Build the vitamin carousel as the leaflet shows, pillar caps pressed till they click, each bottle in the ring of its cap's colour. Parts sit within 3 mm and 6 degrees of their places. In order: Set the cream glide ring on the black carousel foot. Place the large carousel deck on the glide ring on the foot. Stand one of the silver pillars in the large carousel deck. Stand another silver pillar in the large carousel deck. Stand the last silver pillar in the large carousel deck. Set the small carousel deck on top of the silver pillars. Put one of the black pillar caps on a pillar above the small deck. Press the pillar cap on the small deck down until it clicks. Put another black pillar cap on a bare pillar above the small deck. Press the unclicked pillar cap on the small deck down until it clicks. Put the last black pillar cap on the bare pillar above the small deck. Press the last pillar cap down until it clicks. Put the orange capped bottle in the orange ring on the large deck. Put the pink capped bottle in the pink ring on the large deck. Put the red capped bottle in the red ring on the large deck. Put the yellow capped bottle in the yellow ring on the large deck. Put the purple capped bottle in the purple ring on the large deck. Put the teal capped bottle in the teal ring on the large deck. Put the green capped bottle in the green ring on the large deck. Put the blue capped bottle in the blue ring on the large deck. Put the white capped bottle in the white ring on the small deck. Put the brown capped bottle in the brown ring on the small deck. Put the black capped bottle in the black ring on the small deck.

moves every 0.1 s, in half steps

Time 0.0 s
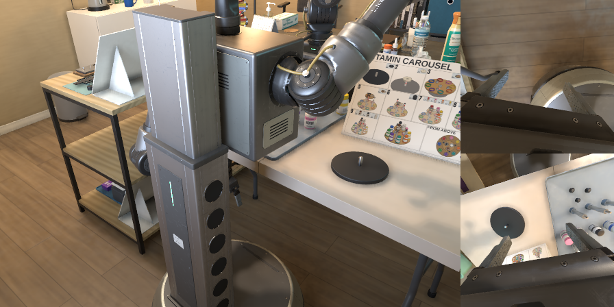C531 R560603516500600500431500572110e609513480 L494747573518597515555502417110e424665525

hold
L492506493
L460528467494498505500
L411560422489496509500
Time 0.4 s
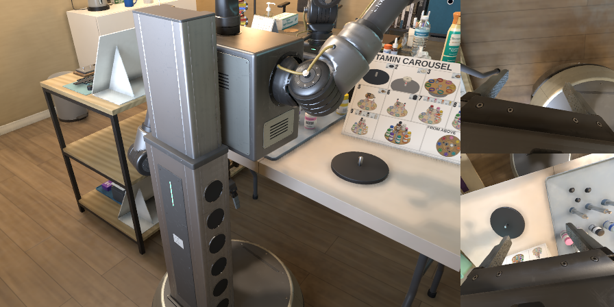C531 R560603516500600500431500572110e609513480 L490751570517598513556502417110e423664524

L365580382486494512500e451462434
L348578364485492514500e448454425
L371554384488492513500e458458439
L420528429491496508500e475474467
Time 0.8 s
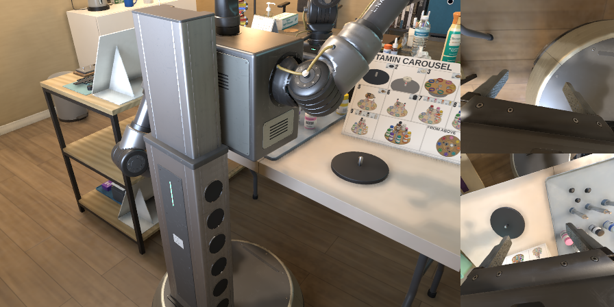C531 R560603516500600500431500572110e609513480 L465763547508600505560499420110e414657512

L469510473
hold
hold
hold
hold
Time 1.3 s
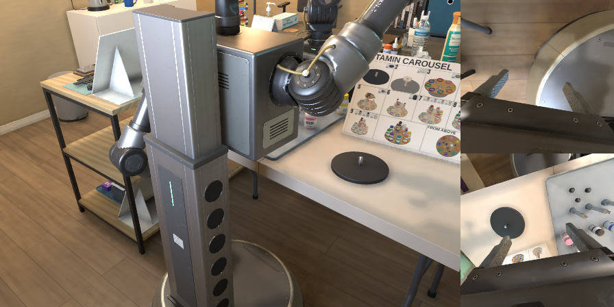C531 R560603516500600500431500572110e609513480 L463764545508600504560499420110e413655510

L500500500 B495500493
B487500482
B478501467
B469501454
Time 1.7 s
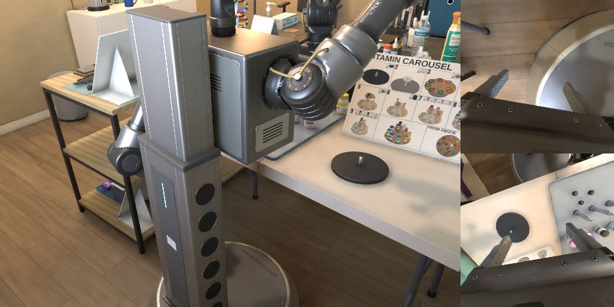C531 R558603508500600500436500577110e605513471 L462764543508600503554499416110e411655511

R497498495 L500498500 B461502443
B454503434
R497498497 B450503427
L500500500 B446504423
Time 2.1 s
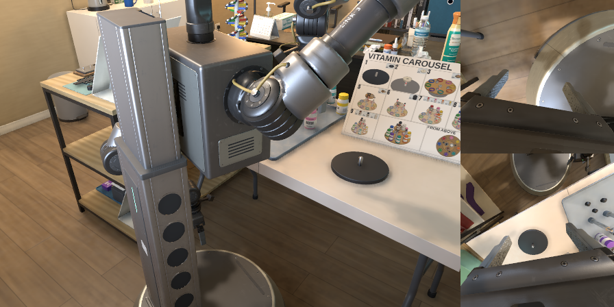C531 R546603482500600500451500587110e587513439 L459764535508600502538499407110e403655513

B444504420
R498500499 B445504420
R500500500 B447504424
B451504429
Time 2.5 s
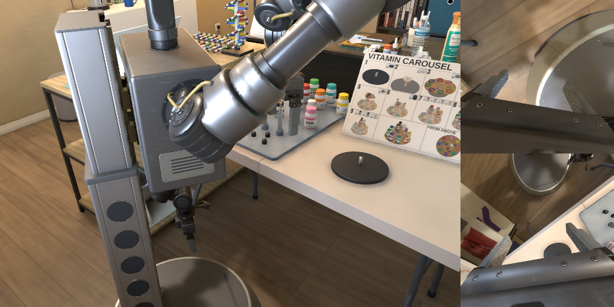C531 R526603455500600500472500596110e556513404 L454764526509600500515499401110e394655518

B456503437
B462502446
R501500503 B470502458
B479501471
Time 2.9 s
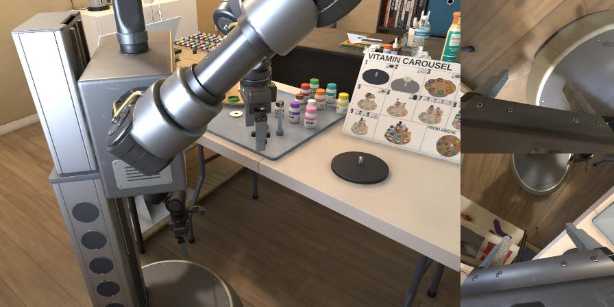C531 R510603440500600500487500599110e530513384 L449764522509600499501499400110e389655522

R505502504 B488501484
B496501497
B498501508
B497501519
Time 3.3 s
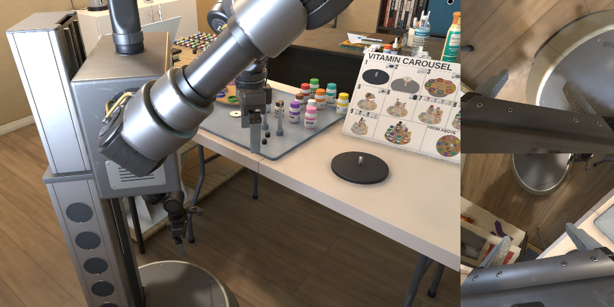C531 R509603440500600500487500599110e526513382 L447764521508600499501499400110e387655523

L498500499 B494500530
R497498501 B492500541
L497500501 B489500552
B488500561
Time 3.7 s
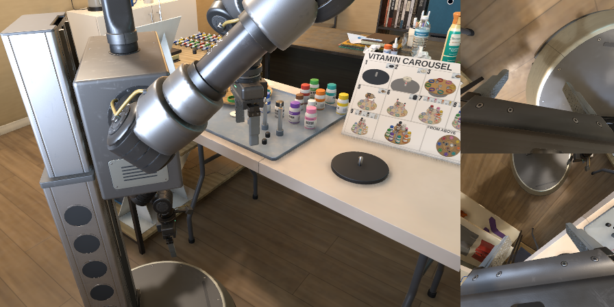C531 R507603448500600500477500597110e530513392 L437764522508600499511499401110e377655517

R499500502 B486500568
L498500499 B485500575
B483499581
B483499585
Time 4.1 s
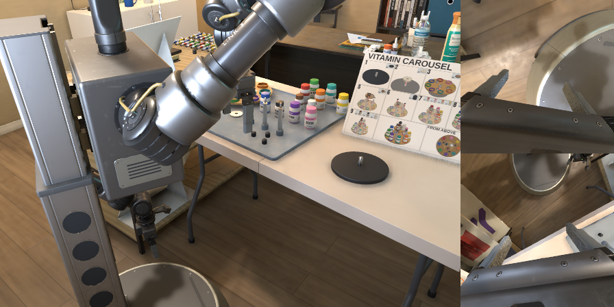C531 R500603464500600500456500590110e535513412 L415764520508600501533499406110e360655504

B482499588
B482499590
L500500500500498500500 B482499588
B483499586
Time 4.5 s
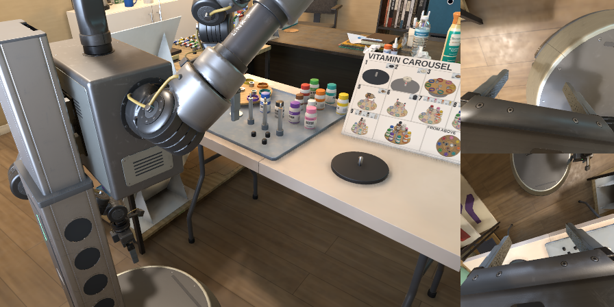C531 R489603478500600500435500576110e536513436 L394764513508600503555498417110e344655484

B483499584
B484499579
B485499571
B487499564
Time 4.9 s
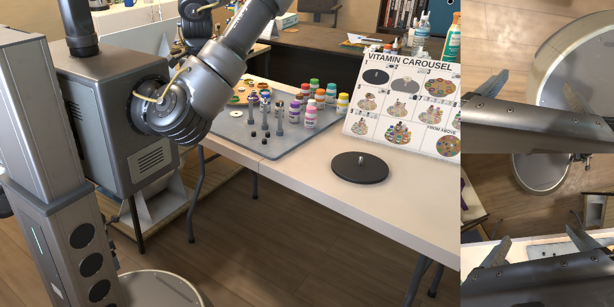C531 R479603488500600500422500563110e532513458 L378764503507600505570498429110e334655462

B489499555
B491500545
L502500501 B493500534
R501500498 B495500524
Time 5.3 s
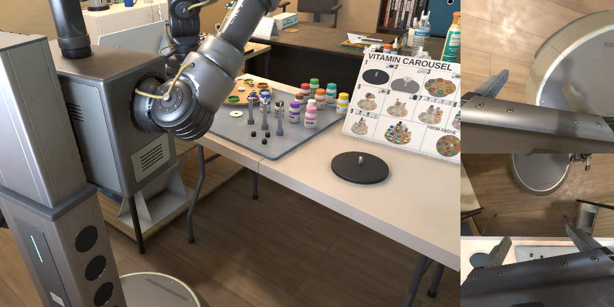C531 R470603494500600500414500551110e527513471 L368764495506600506580498439110e330655449

L502500501500502500500 B497500512
R503500499 B502500506
B513500509
B527500519
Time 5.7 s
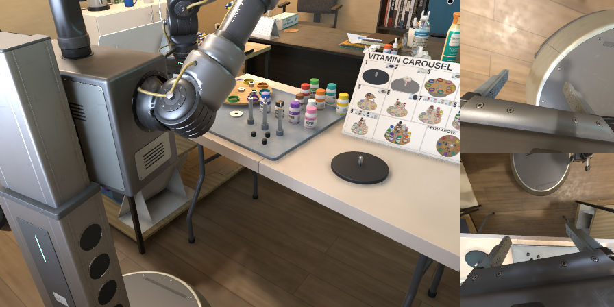C531 R469602497500600501412500548110e526513476 L368764495506600506581499442110e330655447

B541501528
R501502509 B551501536
B559502542
B565502548
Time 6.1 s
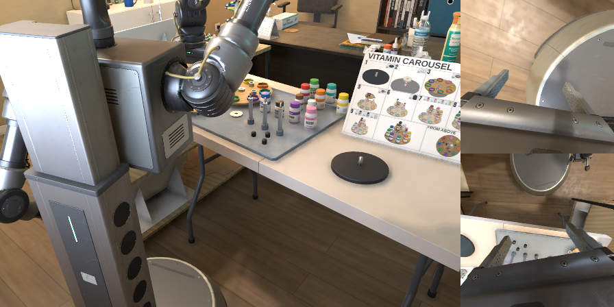C531 R472603524500600500407500538110e531513505 L372764510505600507587499451110e339655456

B566503551
B565503550
B561502547
B553502540
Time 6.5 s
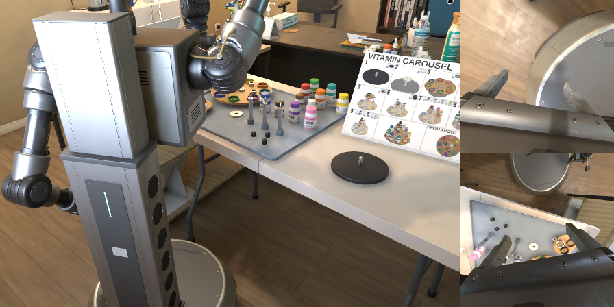C531 R472603556500600500403500525110e533513546 L374764528504600507593498463110e349655470

B545501535
B532501526
B518500514
R500498492
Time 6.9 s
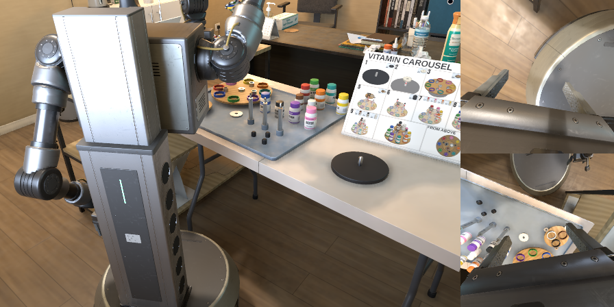C531 R470603570500600500402500518110e531513568 L374764536504600507595498470110e354655478

hold
hold
hold
hold
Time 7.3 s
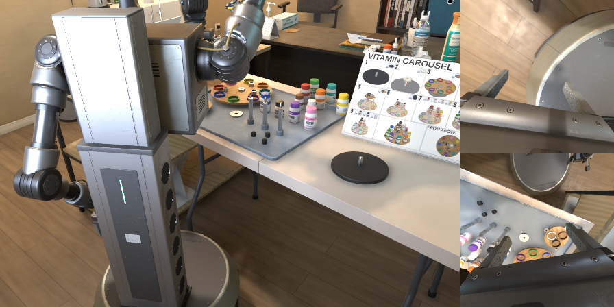C531 R470603569500600500402500518110e531513568 L374764536504600507595498470110e354655478

R500498500 L500498500 B500500500
R501492498e500492500 L500492500e500492500
R500482500e500482500 L500482500e500482500
R500472500e499472502 L500472500e500472500
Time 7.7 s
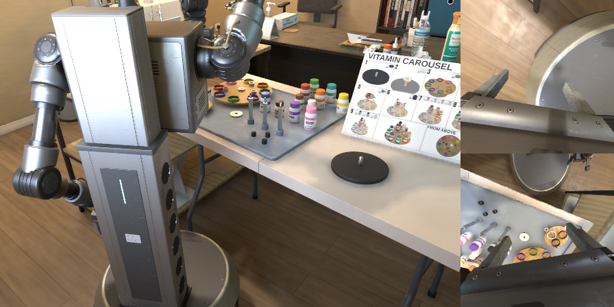C531 R470601569500600500402500518110e531512568 L374762536504600508595498470110e354654478

R500464500e499462502 L500464500e500462500
R500454500e500454500 L500454500e500454500
R500444500e501448496 L500444500e499448497
R500440500e502446492 L500440500e498446493
